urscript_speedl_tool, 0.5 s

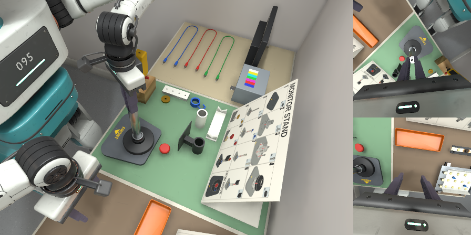R -192 592 143, 1 100 0, -40 0 -91, 62. L -114 537 413, 1 100 -1, -60 1 80, 14. Base. Camera 770, 3 82 57, 100 -4 0

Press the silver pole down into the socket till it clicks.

speedl(in_tool([0.000, 0.000, 0.000, 0.00, 0.00, 0.00]), a=5) # right
rq_move(132) # right
speedl(in_tool([0.001, 0.000, -0.021, 0.00, 0.00, 0.00]), a=5) # left
rq_move(227) # left
set_base([0.000, 0.000, 0.000])
